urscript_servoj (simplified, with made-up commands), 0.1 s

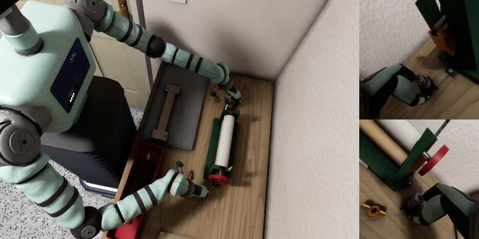R joints 31 33 -46 84 33 -65 75, 519 -177 803, 1 7 -100, 100 -6 1, 15, tips 13 21 104, 12 58 105, 5 38 53. L joints 37 22 -16 52 44 -53 20, 607 260 803, -1 -7 -100, -100 6 0, 14, tips 13 -21 104, 13 -58 105, 5 -37 53. Torso joints 335. Base. Camera 454 -355 1795, -7 44 -90, 98 19 2
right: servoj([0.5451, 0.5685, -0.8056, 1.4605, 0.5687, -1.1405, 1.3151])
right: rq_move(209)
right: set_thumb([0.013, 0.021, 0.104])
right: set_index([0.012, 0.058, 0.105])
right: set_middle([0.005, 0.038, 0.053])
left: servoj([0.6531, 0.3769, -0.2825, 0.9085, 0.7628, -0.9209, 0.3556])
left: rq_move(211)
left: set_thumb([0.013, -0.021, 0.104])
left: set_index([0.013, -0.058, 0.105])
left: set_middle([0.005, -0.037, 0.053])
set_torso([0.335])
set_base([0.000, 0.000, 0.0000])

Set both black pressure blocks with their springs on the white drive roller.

right: servoj([0.5458, 0.5892, -0.7834, 1.5248, 0.6083, -1.2064, 1.3258])
right: rq_move(255)
right: set_thumb([0.014, 0.041, 0.098])
right: set_index([0.015, 0.039, 0.099])
left: servoj([0.6382, 0.3940, -0.2679, 1.0002, 0.7725, -1.0070, 0.4078])
left: rq_move(255)
left: set_thumb([0.014, -0.040, 0.098])
left: set_index([0.015, -0.039, 0.099])
set_base([0.000, 0.000, 0.0002])
